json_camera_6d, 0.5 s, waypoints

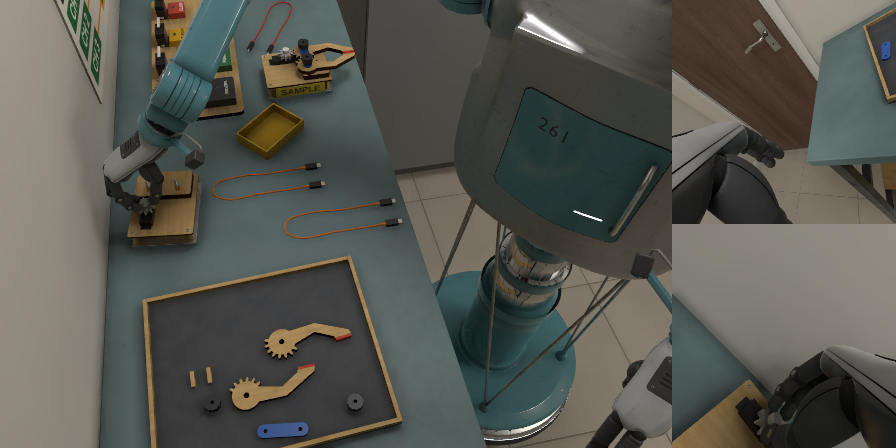R -319 -40 942, -1 58 81, -97 20 -15, 13, tips 15 32 125, 24 60 125, 6 61 124. L 317 229 653, 0 58 81, 62 -64 46, 96, tips 15 12 123, 21 -106 124, 4 -106 125. Base. Camera 814, 0 -58 -81
{"right": {"position": [-0.319, -0.040, 0.942], "rotation": [0.247, 0.788, -0.564, -0.969, 0.196, -0.151], "gripper": 0.013, "thumb": [0.015, 0.032, 0.125], "index": [0.024, 0.060, 0.125], "middle": [0.006, 0.061, 0.124]}, "left": {"position": [0.317, 0.229, 0.653], "rotation": [-0.785, -0.503, 0.361, 0.619, -0.636, 0.460], "gripper": 0.096, "thumb": [0.015, 0.012, 0.123], "index": [0.021, -0.106, 0.124], "middle": [0.004, -0.106, 0.125]}, "base": [0.000, 0.000, 0.000]}

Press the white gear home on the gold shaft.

{"right": {"position": [-0.318, -0.035, 0.950], "rotation": [0.248, 0.789, -0.562, -0.969, 0.201, -0.145], "gripper": 0.015, "thumb": [0.016, 0.033, 0.124], "index": [0.024, 0.063, 0.126], "middle": [0.006, 0.062, 0.127]}, "left": {"position": [0.316, 0.230, 0.653], "rotation": [-0.785, -0.503, 0.361, 0.619, -0.637, 0.459], "gripper": 0.096, "thumb": [0.015, 0.012, 0.123], "index": [0.021, -0.106, 0.124], "middle": [0.004, -0.106, 0.125]}, "base": [0.000, 0.000, 0.000]}
